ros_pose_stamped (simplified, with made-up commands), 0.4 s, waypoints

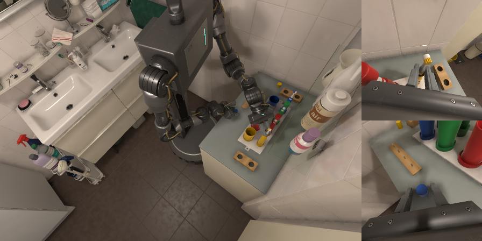R 351 36 21, 47 55 -69, 76 -65 0, 46. L 557 -112 172, 61 -49 -62, -62 -78 0, 15. Base. Camera 470 -590 1093, -34 34 -88, 87 47 -16
right_pose: {position: {x: 0.3509, y: 0.0357, z: 0.0206}, orientation: {x: -0.836, y: -0.383, z: -0.358, w: 0.163}}
right_gripper: {position: 0.0463}
left_pose: {position: {x: 0.5574, y: -0.1118, z: 0.1716}, orientation: {x: 0.850, y: -0.296, z: 0.411, w: 0.144}}
left_gripper: {position: 0.0152}
base: {forward: 0.0000, left: 0.0000, turn_left: 0.000}

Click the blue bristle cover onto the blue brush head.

right_pose: {position: {x: 0.3508, y: 0.0353, z: 0.0206}, orientation: {x: -0.836, y: -0.383, z: -0.358, w: 0.163}}
right_gripper: {position: 0.0137}
left_pose: {position: {x: 0.5574, y: -0.1118, z: 0.1715}, orientation: {x: 0.850, y: -0.296, z: 0.411, w: 0.144}}
left_gripper: {position: 0.0364}
base: {forward: 0.0002, left: 0.0000, turn_left: 0.000}
